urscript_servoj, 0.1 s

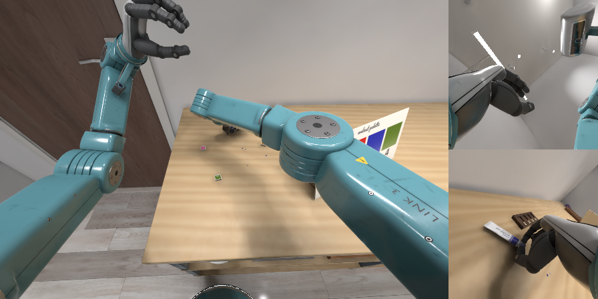R joints 102 -16 -99 38 -129 96 -61, 685 -18 807, 18 -5 -98, 47 -88 13, 1, tips 18 35 107, 19 57 109, 6 45 63. L joints 78 12 -8 67 139 -87 -66, 551 100 1140, -20 -97 -14, 28 8 -96, 24, tips 15 -27 125, 23 -66 126, 6 -66 125. Torso joints 150. Base. Head 3 47. Camera 221 4 1200, 68 3 -73, 5 -100 0
servoj([1.7841, -0.2778, -1.7302, 0.6622, -2.2522, 1.6765, -1.0669]) # right
rq_move(253) # right
set_thumb([0.018, 0.035, 0.107]) # right
set_index([0.019, 0.057, 0.109]) # right
set_middle([0.006, 0.045, 0.063]) # right
servoj([1.3543, 0.2078, -0.1369, 1.1657, 2.4173, -1.5241, -1.1513]) # left
rq_move(191) # left
set_thumb([0.015, -0.027, 0.125]) # left
set_index([0.023, -0.066, 0.126]) # left
set_middle([0.006, -0.066, 0.125]) # left
set_torso([0.150])
set_base([0.000, 0.000, 0.0000])
set_head([0.0510, 0.8204])

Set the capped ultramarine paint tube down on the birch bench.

servoj([1.7597, -0.2763, -1.7027, 0.6597, -2.2943, 1.6757, -1.0699]) # right
rq_move(255) # right
set_thumb([0.021, 0.052, 0.096]) # right
set_index([0.021, 0.041, 0.098]) # right
servoj([1.3512, 0.2078, -0.1368, 1.1655, 2.4172, -1.5252, -1.1532]) # left
set_index([0.023, -0.067, 0.126]) # left
set_torso([0.151])
set_base([0.000, 0.000, 0.0001])
